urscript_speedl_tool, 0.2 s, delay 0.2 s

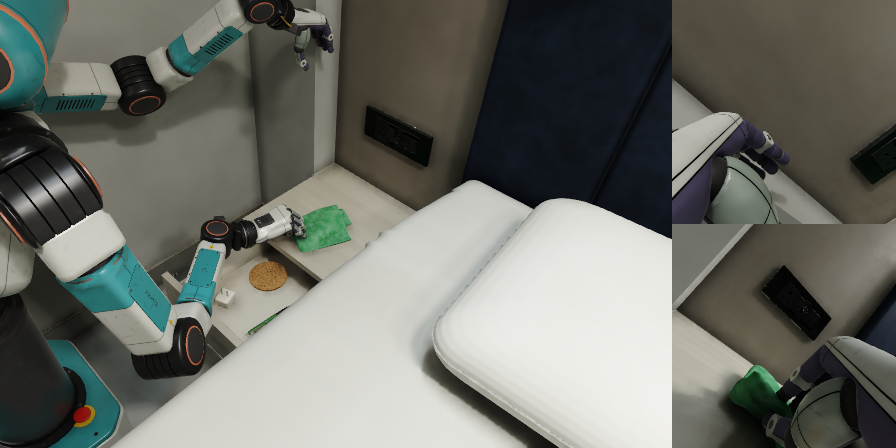R -63 889 921, 58 74 34, 64 -67 38, 3, tips 18 40 122, 21 62 123, 4 55 125, -13 51 120, -28 53 107. L -23 523 1110, 18 97 19, -66 26 -70, 60, tips 15 -10 122, 21 -85 123, 4 -85 123, -12 -86 120, -27 -87 105. Camera 1035, 3 69 73, 100 -4 0

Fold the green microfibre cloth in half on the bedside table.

speedl(in_tool([0.000, 0.000, 0.000, 0.00, 0.00, 0.00]), a=5) # right
rq_move(140) # right
set_thumb([-0.002, -0.034, 0.004]) # right
set_index([0.000, 0.024, 0.004]) # right
set_middle([0.000, 0.036, -0.002]) # right
set_ring([0.005, -0.001, -0.006]) # right
set_little([-0.002, 0.024, -0.001]) # right
speedl(in_tool([0.000, 0.000, 0.000, 0.00, 0.00, 0.00]), a=5) # left
rq_move(90) # left
set_thumb([0.000, 0.000, 0.000]) # left
set_index([0.000, 0.000, 0.000]) # left
set_middle([0.000, 0.000, 0.000]) # left
set_ring([0.000, 0.000, 0.000]) # left
set_little([0.000, 0.000, 0.000]) # left
